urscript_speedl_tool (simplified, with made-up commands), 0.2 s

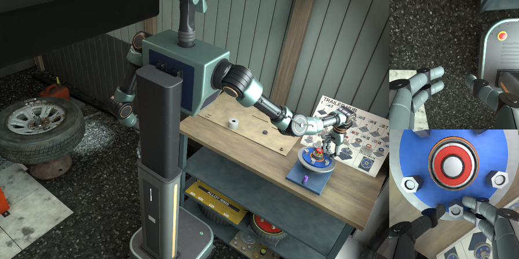R 740 1052 1193, 0 100 0, -21 0 98, 24, tips 0 -21 146, 12 20 147, -12 20 147. L -234 1369 1434, -11 99 6, 73 12 -67, 30, tips 0 24 145, 12 -23 147, -12 -23 147. Base. Camera 2028, 4 62 79, 100 -6 0

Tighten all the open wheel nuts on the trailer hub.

right: speedl(in_tool([0.000, 0.000, 0.000, 0.00, 0.00, 0.00]), a=5)
right: rq_move(226)
right: set_thumb([0.000, 0.027, 0.000])
right: set_index([0.000, -0.026, 0.000])
right: set_middle([0.000, -0.025, -0.001])
left: speedl(in_tool([0.000, 0.000, 0.000, 0.00, 0.00, 0.00]), a=5)
left: rq_move(195)
left: set_thumb([0.000, 0.000, 0.000])
left: set_index([0.000, 0.000, 0.000])
left: set_middle([0.000, 0.000, 0.000])
set_base([0.000, 0.000, 0.00])
